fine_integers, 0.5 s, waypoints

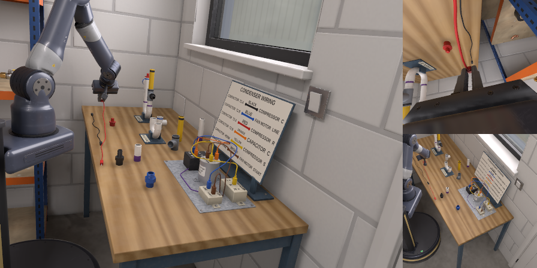R 489 36 156, 43 52 -74, -77 63 -1, 11. Base. Camera -786 -927 517, 90 31 -30, 36 -93 12
48898,3603,15645,-10498,21996,3956,1077,0,0,0

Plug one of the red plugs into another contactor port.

55311,1440,30270,-14783,22973,3349,0,8,-13,0
